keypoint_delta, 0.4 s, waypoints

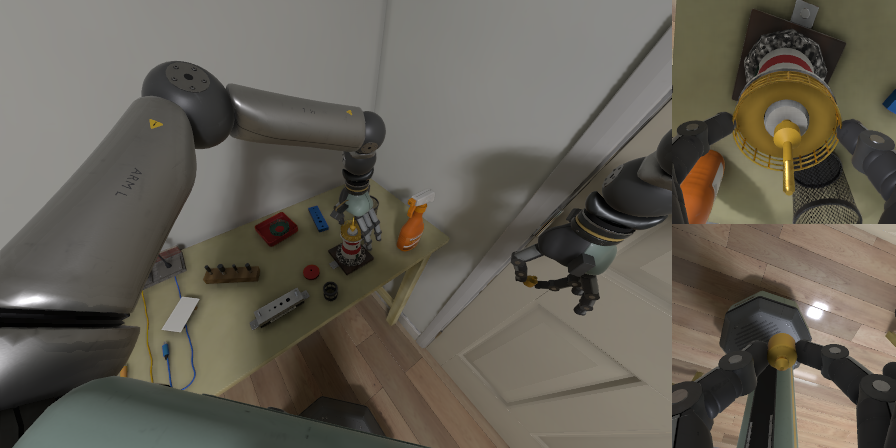R 399 407 232, 0 100 0, 85 0 -52, 13, tips 0 -17 145, 23 78 146, 0 13 145, -23 77 145. L 50 494 457, 0 100 0, -74 0 68, 68, tips 0 46 145, 23 -78 145, 0 -40 146, -23 -77 145. Base. Head 10 46. Camera 641, 0 72 69, 100 0 0

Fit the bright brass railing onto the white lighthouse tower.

R500500500512500494490500507t500515494i500501499m500476488r500500500 L500503500497500503504500496t500501500i500500500m500499500r500500500 B500500500 E499500
